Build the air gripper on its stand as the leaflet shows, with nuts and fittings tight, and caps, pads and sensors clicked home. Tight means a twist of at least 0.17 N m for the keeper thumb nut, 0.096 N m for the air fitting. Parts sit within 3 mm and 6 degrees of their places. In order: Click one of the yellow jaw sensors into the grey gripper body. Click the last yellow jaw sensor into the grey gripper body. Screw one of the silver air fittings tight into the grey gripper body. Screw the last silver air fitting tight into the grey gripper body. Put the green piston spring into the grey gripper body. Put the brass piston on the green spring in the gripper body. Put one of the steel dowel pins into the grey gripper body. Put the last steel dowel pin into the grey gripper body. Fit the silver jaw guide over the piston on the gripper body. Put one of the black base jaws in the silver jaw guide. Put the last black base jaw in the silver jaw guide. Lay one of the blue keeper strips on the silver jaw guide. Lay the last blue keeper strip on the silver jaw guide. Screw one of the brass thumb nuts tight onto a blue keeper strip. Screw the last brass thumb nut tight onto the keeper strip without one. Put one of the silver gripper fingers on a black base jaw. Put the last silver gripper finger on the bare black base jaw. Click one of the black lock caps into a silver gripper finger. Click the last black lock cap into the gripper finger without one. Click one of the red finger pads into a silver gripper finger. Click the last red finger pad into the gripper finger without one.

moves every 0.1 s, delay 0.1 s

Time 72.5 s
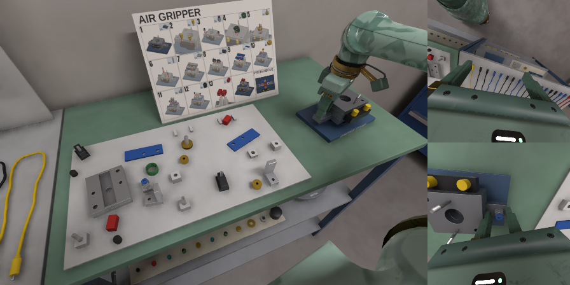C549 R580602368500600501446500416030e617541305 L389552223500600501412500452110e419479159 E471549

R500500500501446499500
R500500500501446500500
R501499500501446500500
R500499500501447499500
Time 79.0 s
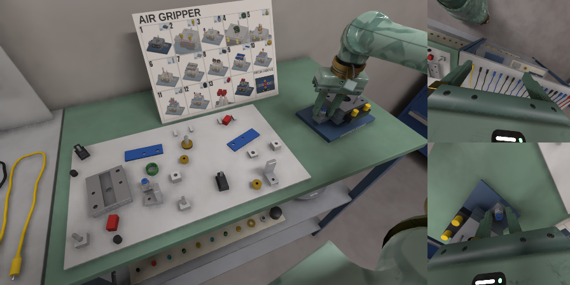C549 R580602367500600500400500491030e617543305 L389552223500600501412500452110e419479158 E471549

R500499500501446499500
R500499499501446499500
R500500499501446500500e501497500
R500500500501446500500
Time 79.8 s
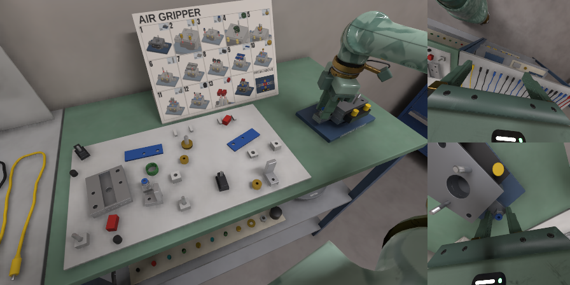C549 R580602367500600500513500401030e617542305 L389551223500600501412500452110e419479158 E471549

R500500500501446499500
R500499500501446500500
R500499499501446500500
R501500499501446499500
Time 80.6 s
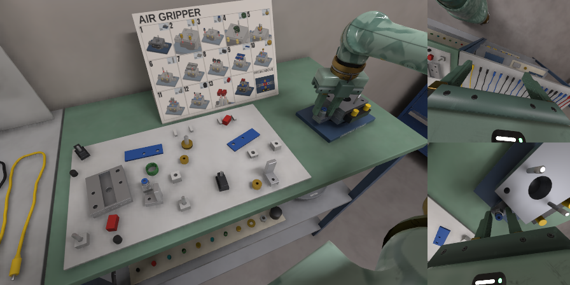C549 R580602367500600500599500517030e617543305 L389551223500600501412500452110e419479158 E471549

R500500500501450499500
R501500499500468500500
hold
R500499500
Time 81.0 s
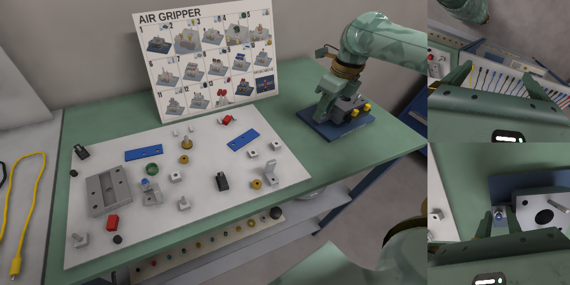C549 R580602367500600500579500561030e617543305 L389551223500600501412500452110e419479158 E471549

hold
hold
hold
R500499500500500500470
hold
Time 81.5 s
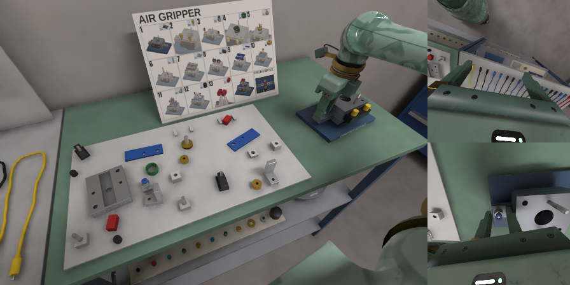C549 R580602367500600500580500561023e617543305 L389551223500600501412500452110e419479158 E471549

hold
hold
R500500499500512500500
R500500499500534500500
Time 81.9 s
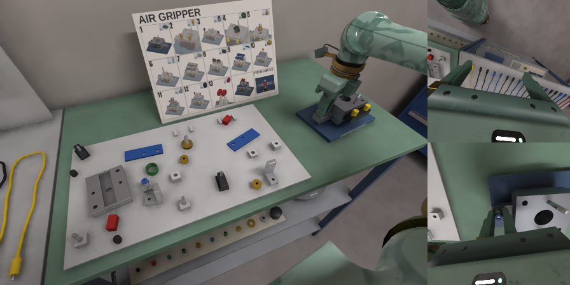C549 R580602367500600500583500555018e617543305 L389551223500600501412500452110e419479158 E471549

R500500499499549500500
R500500499499553501500
R500500499499553501500
R500500499499552501500
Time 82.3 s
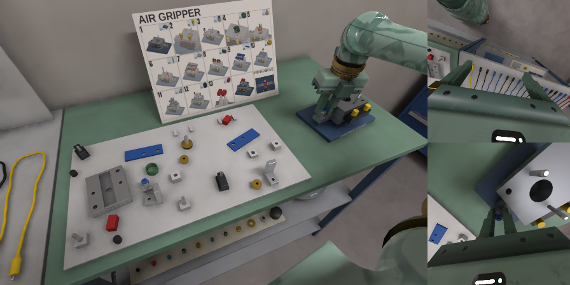C549 R580602367500600500596500474018e617543305 L389551223500600501412500452110e419479158 E471549

R500500499499552501500
R500500499499553501500
R499500500499553501500
R499500500499553501500
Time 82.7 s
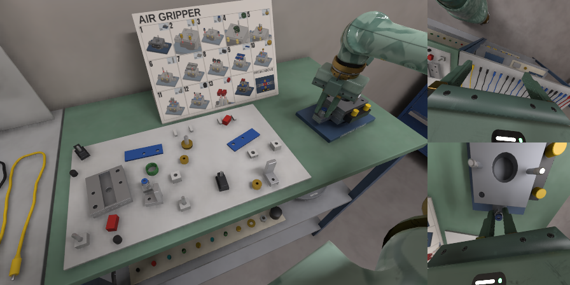C549 R580602367500600500558500419018e617543305 L389551223500600501412500452110e419479158 E471549

R499500500499552501500
R499500500499552501500
R499500500499552501500
R499500500499553501500
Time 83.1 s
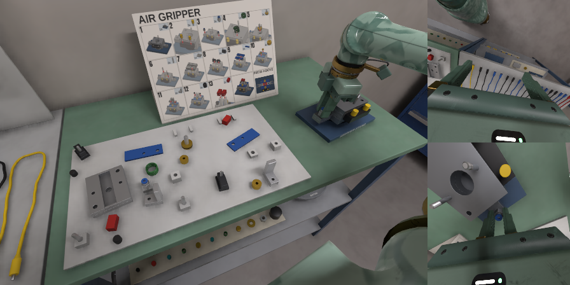C549 R580602367500600500485500401018e617543305 L389551223500600501412500452110e419479158 E471549

R499500500499553501500
R499500500499552501500
R499500500499552501500
R499500501499553501500
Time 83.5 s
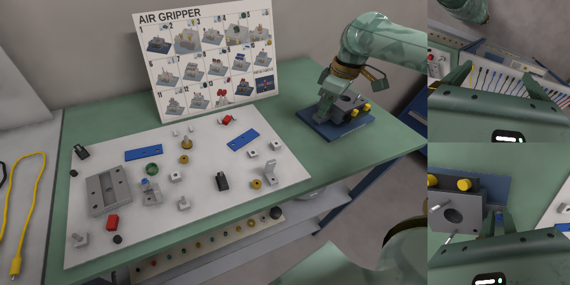C549 R580602367500600500419501441018e617543305 L389551223500600501412500452110e419479158 E471549

R499500501499553501500
R500500501500553501500
R500500501500552501500
R500500501500552501500
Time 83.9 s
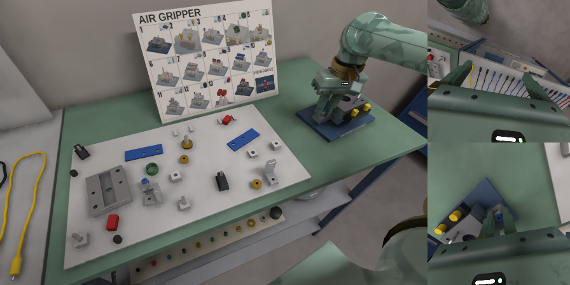C549 R580602367501600500401501514019e617543305 L389551223500600501412500452110e419479158 E471549

R500500501499553501500e501496500
R500500500499553501500
R499499500500541501500
R499500499500521500500
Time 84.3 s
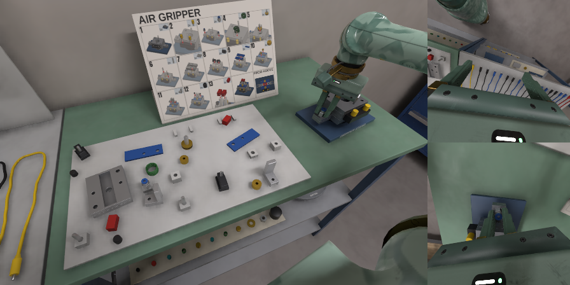C549 R580602367500600500435500576016e617542306 L389552223500600501412500452110e419479158 E471549

R499500500500506500514
hold
hold
hold
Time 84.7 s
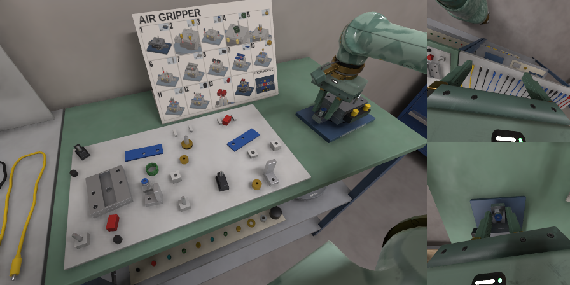C549 R580603368500600500439500579030e617542306 L389552223500600501412500452110e419479158 E471549

hold
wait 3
R500486499
R497475497500499500504
R484475491500494500500
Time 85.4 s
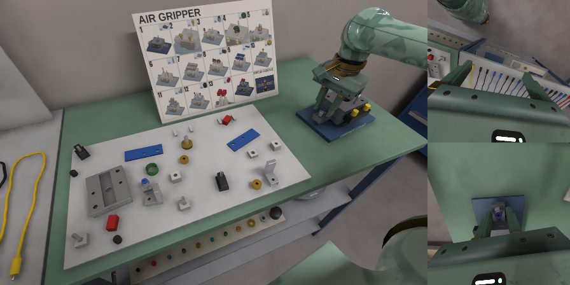C549 R579597367500600500439500579034e617541305 L389552223500600501412500452110e419479158 E471549

R468481485500490500500
R456490480500487500500
R451497477500485500500
R449500476499484500500
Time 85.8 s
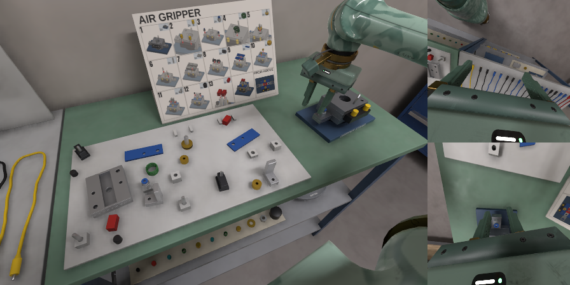C549 R560592358500600501423500564034e614543309 L389552223500600501412500452110e419479158 E471549

R448500476499483500500
R448501475500483500500
R448501475500484500500
R449500475499484500500
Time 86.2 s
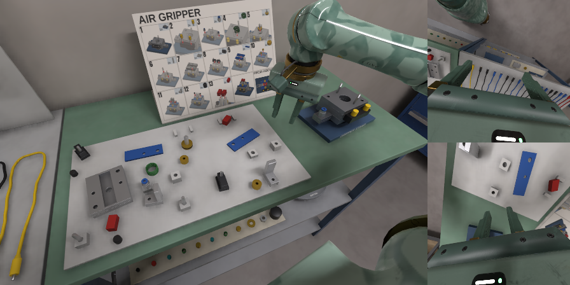C549 R537593348501600501410500544034e604549318 L389552223500600501412500452110e419479158 E471549

R449500476499484500500
R448500476500484500500
R449500476500484501500
R449500476500484501500
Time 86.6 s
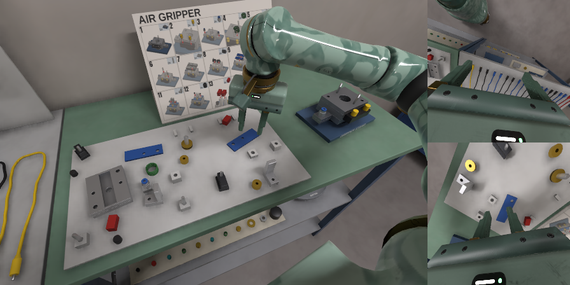C549 R518593339500600500403500524034e587552328 L389552223500600501412500452110e419479158 E471549

R449501476500484500500
R449500476500484500500e448506514
R449500475500484501500e447507510
R449500475500484501500e446506506
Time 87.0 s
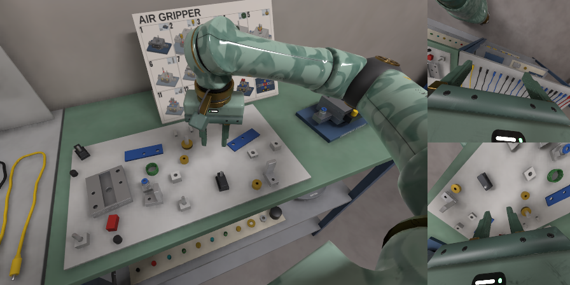C549 R496593328501600500400501500034e566554334 L389552223500600501412500452110e419479158 E471549

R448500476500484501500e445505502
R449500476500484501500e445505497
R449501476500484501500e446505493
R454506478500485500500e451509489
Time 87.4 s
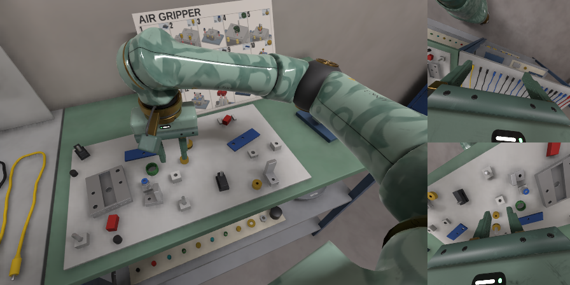C549 R473593318500600500403500476034e541556334 L389551223500600501412500452110e419479158 E471549

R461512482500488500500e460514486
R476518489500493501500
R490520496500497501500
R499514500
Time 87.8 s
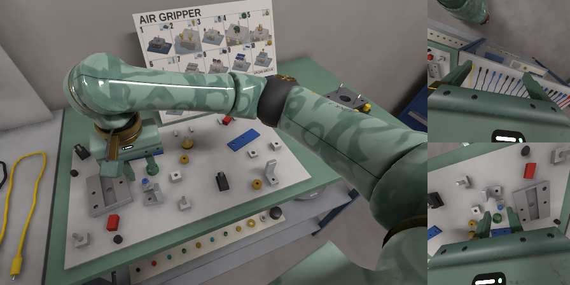C549 R462601313501600500407501464034e530562329 L389552223500600501412500452110e419479158 E471549

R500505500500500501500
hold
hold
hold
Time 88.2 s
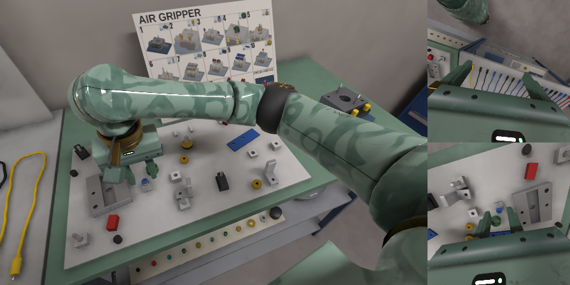C549 R462602313500600500407500464034e530564329 L389552223500600501412500452110e419479158 E471549

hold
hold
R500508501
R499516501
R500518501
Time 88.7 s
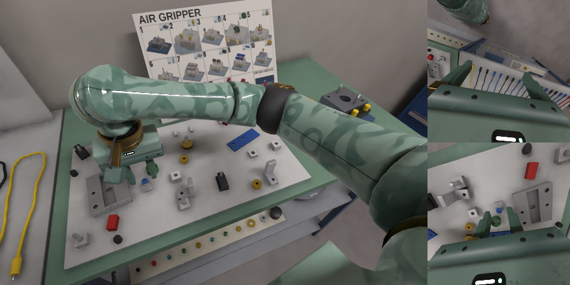C549 R462604313500600500407500464034e530566328 L389552223500600501412500452110e419479158 E471549

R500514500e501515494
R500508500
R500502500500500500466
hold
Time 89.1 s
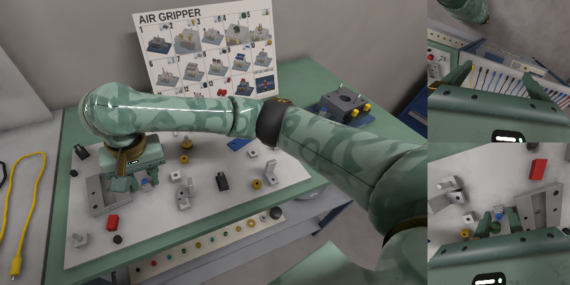C549 R462609313500600500407500464023e531570326 L389552223500600501412500452110e419479158 E471549

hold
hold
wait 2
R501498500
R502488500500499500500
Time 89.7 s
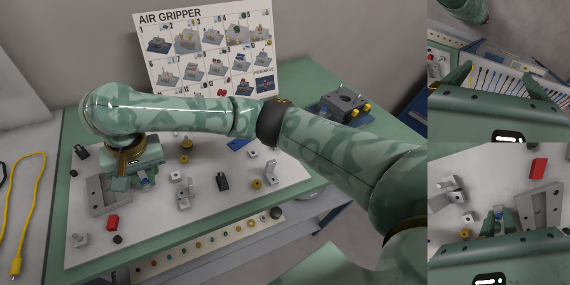C549 R462609313500600500407500464018e531570326 L389552223500600501412500452110e419479158 E471549

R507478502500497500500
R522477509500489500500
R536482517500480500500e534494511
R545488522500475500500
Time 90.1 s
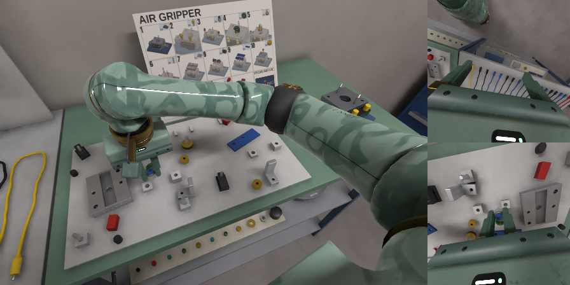C549 R472600319499600500416499446018e539565330 L389552223500600501412501452110e419479158 E471549

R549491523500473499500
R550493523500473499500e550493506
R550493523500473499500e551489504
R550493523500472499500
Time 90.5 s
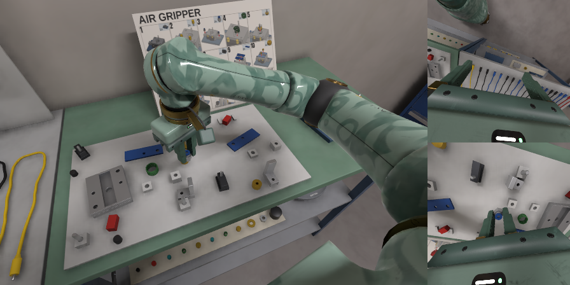C549 R491597327499600500439500420018e560563333 L389552223500600501412501452110e419479158 E471549

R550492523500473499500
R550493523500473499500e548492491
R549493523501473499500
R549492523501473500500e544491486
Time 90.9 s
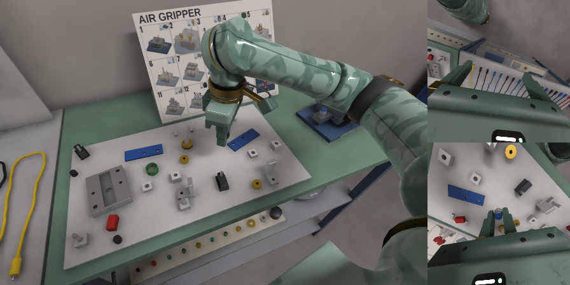C549 R512594337500600500476500403018e580560329 L389552223500600501412501452110e419479158 E471549

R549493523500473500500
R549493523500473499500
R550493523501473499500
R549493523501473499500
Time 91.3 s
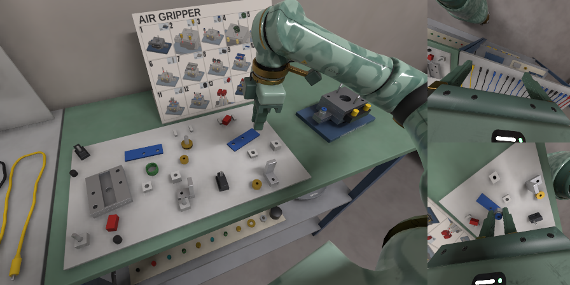C549 R533590347499600500516500401018e597557321 L389551223500600501412501452110e419479158 E471549

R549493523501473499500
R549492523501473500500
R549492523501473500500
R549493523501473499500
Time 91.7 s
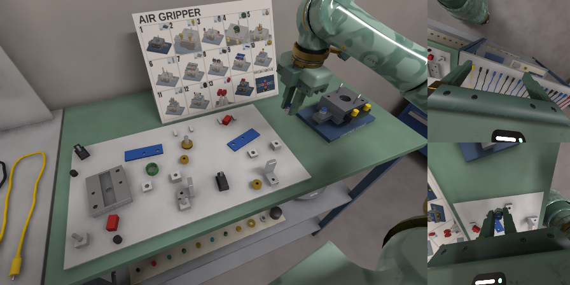C549 R554587357499600500553501415018e607555314 L389551223500600501412501452110e419479158 E471549

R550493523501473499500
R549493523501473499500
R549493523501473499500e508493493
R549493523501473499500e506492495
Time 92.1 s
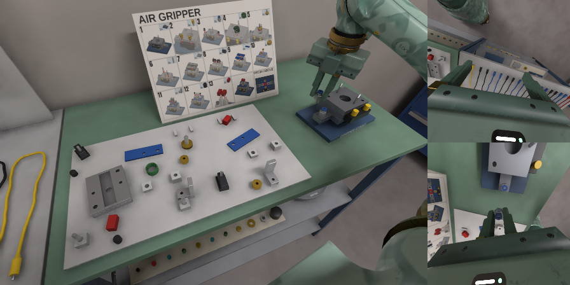C549 R575584367500600500582500443018e612552309 L389551223500600501412501452110e419479158 E471549

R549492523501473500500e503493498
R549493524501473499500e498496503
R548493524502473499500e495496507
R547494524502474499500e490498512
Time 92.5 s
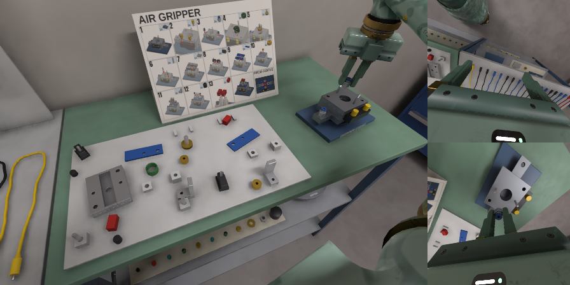C549 R598581378499600500599501484018e612549310 L389552223500600501412501452110e419479158 E471549

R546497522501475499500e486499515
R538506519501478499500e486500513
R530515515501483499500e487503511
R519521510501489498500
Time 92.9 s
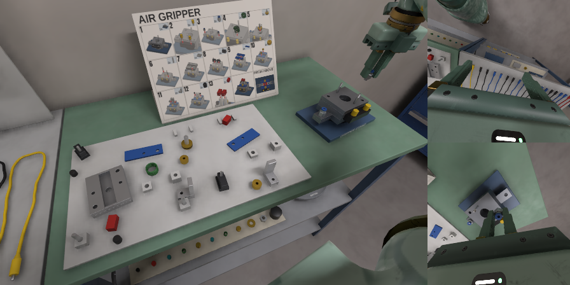C549 R613583385499600500599501511018e606549316 L389551223500600501412500452110e419479158 E471549

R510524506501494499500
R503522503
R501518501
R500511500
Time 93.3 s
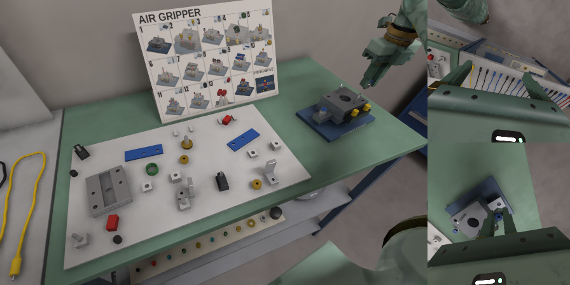C549 R616592386500600500599500517018e605553316 L389551223500600501412500452110e419479158 E471549

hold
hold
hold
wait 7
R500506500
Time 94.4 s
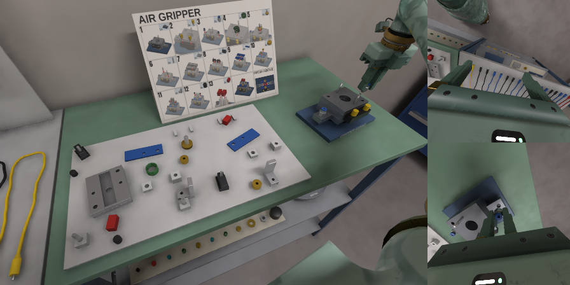C549 R615593386500600500599500517018e605553316 L389551223500600501412500452110e419479158 E471549

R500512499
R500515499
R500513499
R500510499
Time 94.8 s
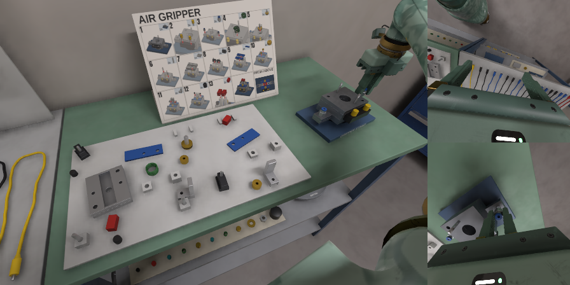C549 R615599386500600500599500517018e605556315 L389551223500600501412500452110e419479158 E471549

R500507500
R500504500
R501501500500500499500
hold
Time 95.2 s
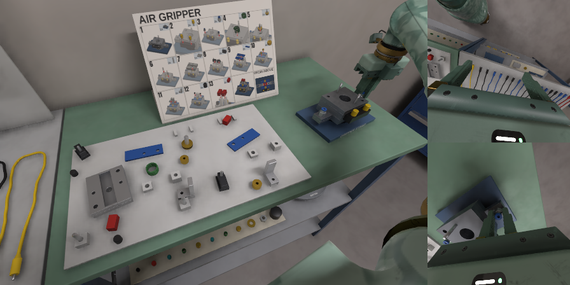C549 R615601386500600500599500517018e605556315 L389552223500600501412500452110e419479158 E471549

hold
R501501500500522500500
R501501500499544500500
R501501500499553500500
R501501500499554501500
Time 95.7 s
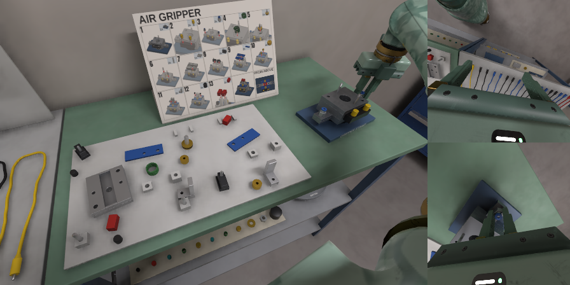C549 R615601386500600500594500467018e606556315 L389552223500600501412501452110e419479159 E471549

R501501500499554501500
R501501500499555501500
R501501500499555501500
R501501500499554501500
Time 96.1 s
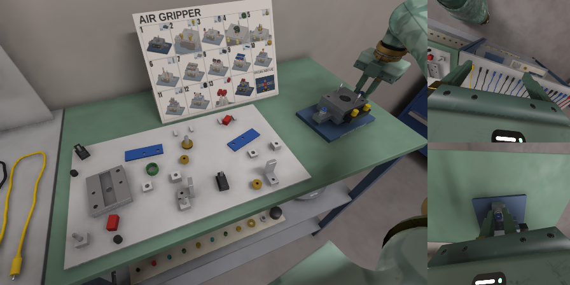C549 R615601386500600501533501405018e607555315 L389552223500600501412501452110e419479158 E471549

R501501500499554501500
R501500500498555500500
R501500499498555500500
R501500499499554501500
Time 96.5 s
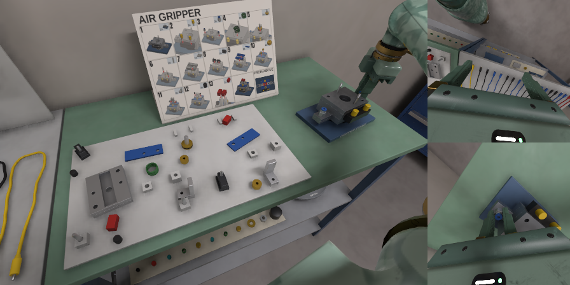C549 R615601386500600500463500407018e607553315 L389552223500600501412500452110e419479158 E471549

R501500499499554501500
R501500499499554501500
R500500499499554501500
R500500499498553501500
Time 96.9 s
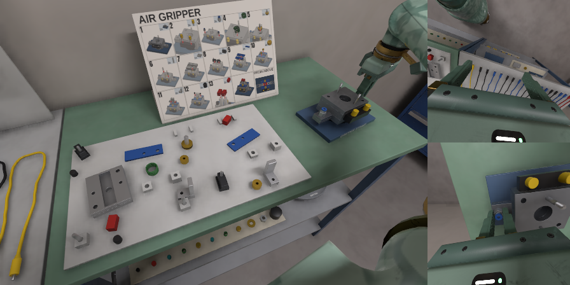C549 R615601386500600501408501461018e608552314 L389552223500600501412500452110e419479158 E471549

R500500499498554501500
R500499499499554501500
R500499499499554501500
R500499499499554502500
